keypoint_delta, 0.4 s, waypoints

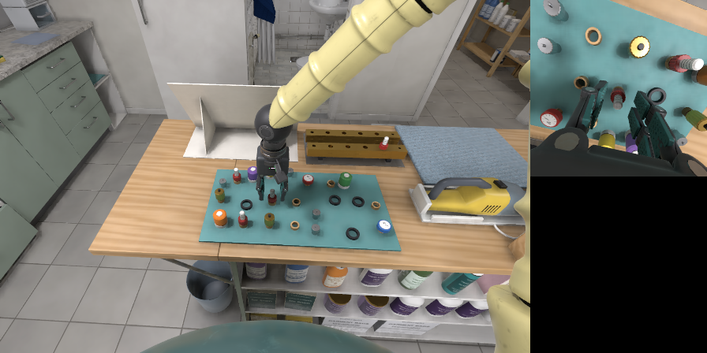R 20 561 489, 0 100 0, -100 0 5, 46. Base. Camera 626, 0 72 70, 100 0 0

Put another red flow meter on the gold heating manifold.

R500520500460501502540500498 B500500500
